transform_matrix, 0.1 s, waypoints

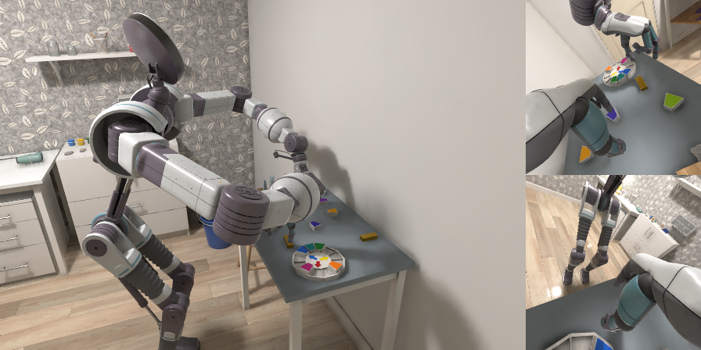R 530 -125 85, 0 0 -100, -82 58 0, 46, tips 21 12 153, 22 103 155, 9 55 93. L 652 113 108, 0 0 -100, -29 96 0, 46, tips 21 -12 153, 21 -104 155, 9 -54 93. Base. Camera 440 -1241 828, 3 92 -40, 100 -4 -3
right matrix: -0.579 -0.815 0.002 0.530 -0.815 0.579 0.004 -0.125 -0.004 0.001 -1.000 0.085; gripper: 0.046; thumb: 0.021 0.012 0.153; index: 0.022 0.103 0.155; middle: 0.009 0.055 0.093
left matrix: -0.959 -0.285 0.000 0.652 -0.285 0.958 -0.003 0.113 0.001 -0.003 -1.000 0.108; gripper: 0.046; thumb: 0.021 -0.012 0.153; index: 0.021 -0.104 0.155; middle: 0.009 -0.054 0.093
base: 0.000 0.000 0.000

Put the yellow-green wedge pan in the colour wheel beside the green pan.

right matrix: -0.302 -0.953 0.003 0.523 -0.953 0.302 0.001 -0.087 -0.002 -0.002 -1.000 0.081; middle: 0.009 0.054 0.092
left matrix: -0.956 -0.293 -0.003 0.650 -0.293 0.956 0.002 0.182 0.002 0.003 -1.000 0.109; gripper: 0.047; index: 0.022 -0.103 0.155; middle: 0.009 -0.054 0.092
